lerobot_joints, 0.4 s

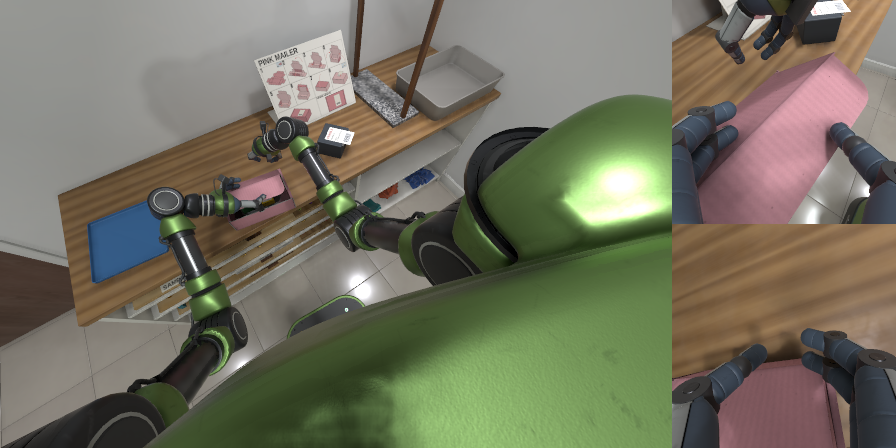R joints -5 26 84 45 -72 96, 734 -81 934, 49 12 -86, -13 -97 -20, 30, tips 0 -24 146, 12 23 146, -12 23 147. L joints -3 15 101 64 -108 38, 593 17 973, 50 -65 -57, -83 -55 -11, 82, tips 0 50 145, 12 -49 147, -12 -49 146. Torso joints 609. Base. Camera 88 -30 1593, 38 -21 -90, -48 -87 0
{"right_j1.pos": -4.9, "right_j2.pos": 26.3, "right_j3.pos": 83.8, "right_j4.pos": 44.9, "right_j5.pos": -72.3, "right_j6.pos": 95.7, "right_grip.pos": 23, "right_thumb_x.pos": 0.0, "right_thumb_y.pos": -23.7, "right_thumb_z.pos": 145.6, "right_index_x.pos": 11.5, "right_index_y.pos": 23.1, "right_index_z.pos": 146.4, "right_middle_x.pos": -11.5, "right_middle_y.pos": 22.9, "right_middle_z.pos": 146.6, "left_j1.pos": -2.6, "left_j2.pos": 14.5, "left_j3.pos": 100.9, "left_j4.pos": 63.9, "left_j5.pos": -108.5, "left_j6.pos": 38.2, "left_grip.pos": 65, "left_thumb_x.pos": 0.0, "left_thumb_y.pos": 50.1, "left_thumb_z.pos": 145.2, "left_index_x.pos": 11.5, "left_index_y.pos": -49.4, "left_index_z.pos": 146.8, "left_middle_x.pos": -11.5, "left_middle_y.pos": -48.5, "left_middle_z.pos": 146.1, "t1.pos": 609.3, "forward.pos": 0.0, "left.pos": 0.0, "turn_left.pos": 0.0}

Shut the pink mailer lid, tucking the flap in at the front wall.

{"right_j1.pos": -10.3, "right_j2.pos": 33.2, "right_j3.pos": 66.9, "right_j4.pos": 43.1, "right_j5.pos": -63.5, "right_j6.pos": 98.0, "right_grip.pos": 24, "right_thumb_x.pos": 0.0, "right_thumb_y.pos": -23.5, "right_thumb_z.pos": 145.6, "right_index_x.pos": 11.5, "right_index_y.pos": 23.3, "right_index_z.pos": 146.5, "right_middle_x.pos": -11.5, "right_middle_y.pos": 22.4, "right_middle_z.pos": 146.8, "left_j1.pos": -2.4, "left_j2.pos": 14.4, "left_j3.pos": 101.0, "left_j4.pos": 63.9, "left_j5.pos": -108.6, "left_j6.pos": 38.1, "left_grip.pos": 65, "left_thumb_x.pos": 0.0, "left_thumb_y.pos": 50.0, "left_thumb_z.pos": 145.2, "left_index_x.pos": 11.5, "left_index_y.pos": -49.7, "left_index_z.pos": 146.8, "left_middle_x.pos": -11.5, "left_middle_y.pos": -47.9, "left_middle_z.pos": 145.9, "t1.pos": 609.2, "forward.pos": -0.1, "left.pos": 0.0, "turn_left.pos": 0.0}
